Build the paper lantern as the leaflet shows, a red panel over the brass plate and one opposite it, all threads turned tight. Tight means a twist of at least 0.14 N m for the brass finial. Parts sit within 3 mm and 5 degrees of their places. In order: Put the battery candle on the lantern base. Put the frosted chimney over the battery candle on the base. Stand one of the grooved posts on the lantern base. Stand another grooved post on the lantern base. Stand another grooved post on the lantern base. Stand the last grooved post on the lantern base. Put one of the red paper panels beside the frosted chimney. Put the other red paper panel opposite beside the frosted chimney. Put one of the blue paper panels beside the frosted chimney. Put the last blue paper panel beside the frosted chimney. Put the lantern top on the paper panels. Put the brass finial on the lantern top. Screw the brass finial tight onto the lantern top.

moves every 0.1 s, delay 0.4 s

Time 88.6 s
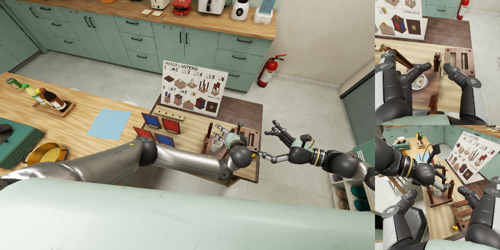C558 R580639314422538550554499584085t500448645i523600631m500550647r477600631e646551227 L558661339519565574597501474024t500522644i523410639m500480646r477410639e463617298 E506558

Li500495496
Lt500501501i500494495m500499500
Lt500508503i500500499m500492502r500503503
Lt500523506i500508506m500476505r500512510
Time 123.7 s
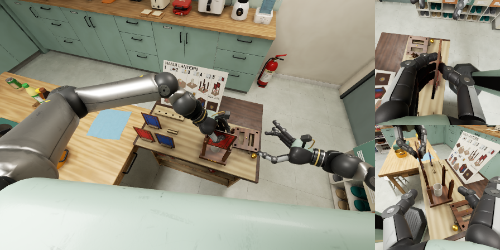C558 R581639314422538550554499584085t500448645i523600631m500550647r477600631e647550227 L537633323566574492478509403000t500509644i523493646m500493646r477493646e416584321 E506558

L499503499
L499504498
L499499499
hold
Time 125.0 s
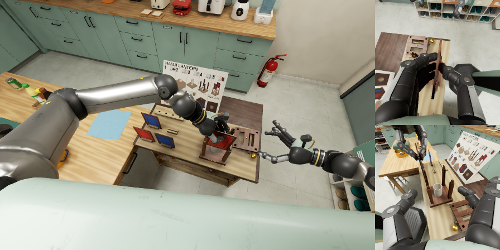C558 R581639314422538550554499584085t500448645i523600631m500550647r477600631e647550227 L537635323567574492478509403000t500509644i523493646m500493646r477493646e415585320 E506558

L499491499
L499494499
L499497499t500481490i500511495m500511495r500510496
hold
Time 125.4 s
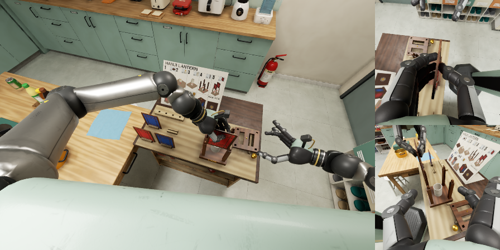C558 R581639314422538550554499584085t500448645i523600631m500550647r477600631e647550227 L537631323567574492478509403000t500509644i523493646m500493646r477493646e415583321 E506558

hold
L499500500500500498500
L500501502499501496500
L500504501
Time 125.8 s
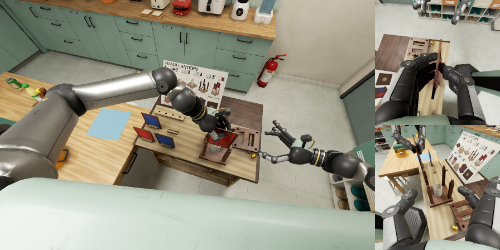C558 R581639314422538550554499584085t500448645i523600631m500550647r477600631e647550227 L537629323567574492478509403000t500509644i523493646m500493646r477493646e415582322 E506558

L499507500500500499500
L499508498
L499507498
hold
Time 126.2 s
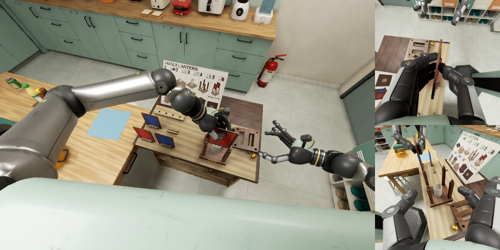C558 R581639314422538550554499584085t500448645i523600631m500550647r477600631e647550227 L537629324569572491478509403000t500509644i523493646m500493646r477493646e414583321 E506558

hold
L498499500
hold
hold
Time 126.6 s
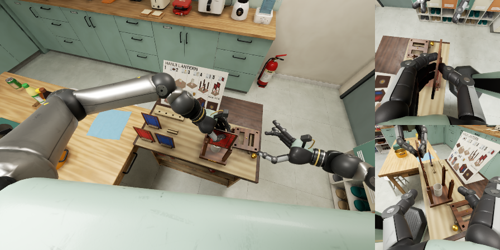C558 R581639314422538550554499584085t500448645i523600631m500550647r477600631e647550227 L538633324569571491478509403000t500509644i523493646m500493646r477493646e414585320 E506558

hold
L499500499500499499500
L499500500
hold
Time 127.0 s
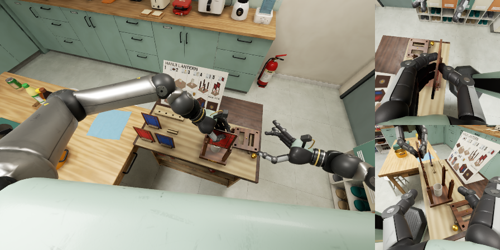C558 R581639314422538550554499584085t500448645i523600631m500550647r477600631e647550227 L538633324569571491478509403000t500509644i523493646m500493646r477493646e414585320 E506558

hold
hold
L499500499
L499501499500499500500
L499502499
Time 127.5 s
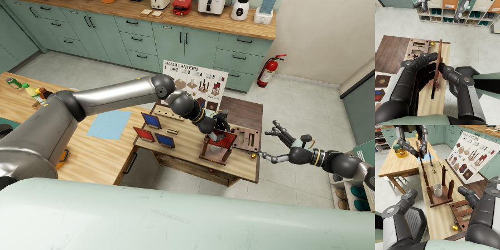C558 R581639314422538550554499584085t500448645i523600631m500550647r477600631e647550227 L538633324570571491479509403000t500509644i523493646m500493646r477493646e413586319 E506558

L499502498
L499502498
L499502499
L498503499
L498504499i500510496r500511495
L499499499
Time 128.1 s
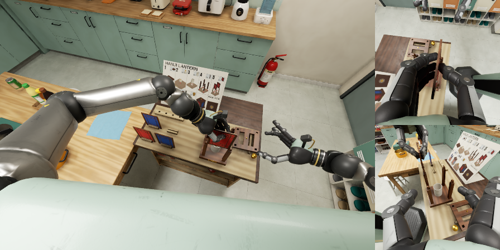C558 R581639314422538550554499584085t500448645i523600631m500550647r477600631e647550227 L538634324570571492480509402000t500509644i523493646m500493646r477493646e413587319 E506558

hold
hold
hold
hold
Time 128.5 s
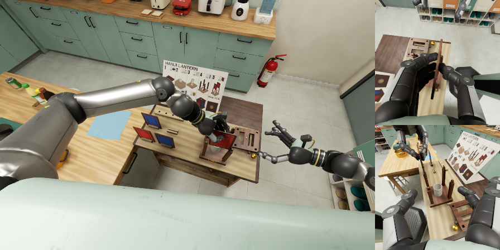C558 R581639314422538550554499584085t500448645i523600631m500550647r477600631e647550227 L538635324570571492480509402000t500509644i523494646m500493646r477492647e413587319 E506558

hold
L498495499
L498492499
hold
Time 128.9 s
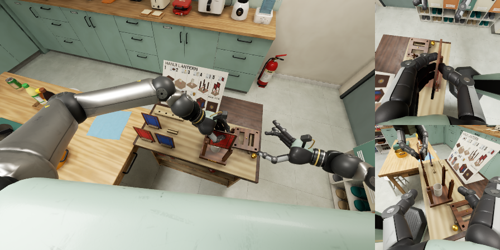C558 R581639314422538550554499584085t500448645i523600631m500550647r477600631e647550227 L538635324570571492480509402000t500509644i523493646m500493646r477493646e413587319 E506558

L499497499
hold
hold
L499500498500500501500
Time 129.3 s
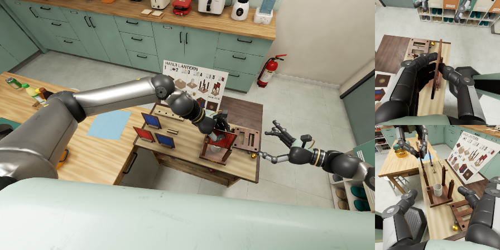C558 R581639314422538550554499584085t500448645i523600631m500550647r477600631e647550227 L538633324570571492480509402000t500509644i523493646m500493646r477493646e413586319 E506558

L499500498500500502500
hold
hold
L499499499500501500500
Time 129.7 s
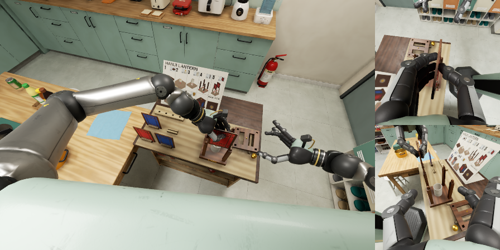C558 R581639314422538550554499584085t500448645i523600631m500550647r477600631e647550227 L538633324570571492480509402000t500509644i523493646m500493646r477493646e413586319 E506558

L499500498
L498501498501501501500
L498502499
L499502499
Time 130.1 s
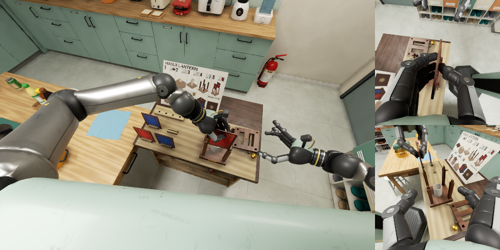C558 R581639314422538550554499584085t500448645i523600631m500550647r477600631e647550227 L538633324569572492479508402000t500509644i523493646m500493646r477493646e414586320 E506558

L499503499
L499503499
L499503499
L499503499
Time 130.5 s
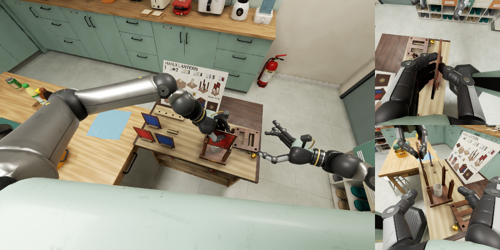C558 R581639314422538550554499584085t500448645i523600631m500550647r477600631e647550227 L537634324568573492478509403000t500509644i523493646m500493646r477493646e415585320 E506558

L498504499
L498505499
hold
hold
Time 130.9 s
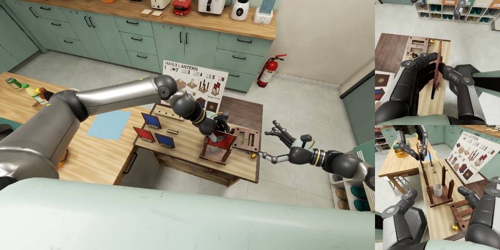C558 R581639314422538550554499584085t500448645i523600631m500550647r477600631e647550227 L538635324568573492478509403000t500509644i523493646m500493646r477493646e415586320 E506558

hold
L499504499500499500500
L500509500
L500512500500499499500
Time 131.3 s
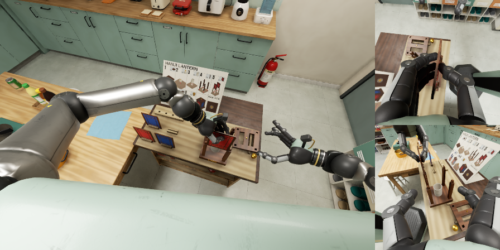C558 R581639314422538550554499584085t500448645i523600631m500550647r477600631e647550227 L537637324568573492478509403000t500509644i523493646m500493646r477493646e415587319 E506558

L499513500
L498515497
L498518495
L498522496
L498526497e501509495
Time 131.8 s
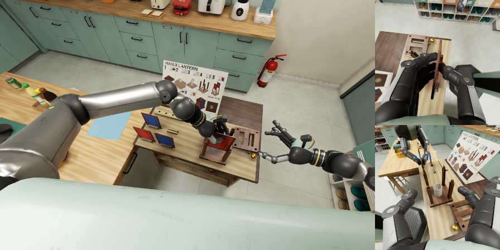C558 R581639314422538550554499584085t500448645i523600631m500550647r477600631e647550227 L538641324568573492479509403000t500509644i523493646m500493646r477493646e415589318 E506558

L499525499
L499521501
L499512500
hold
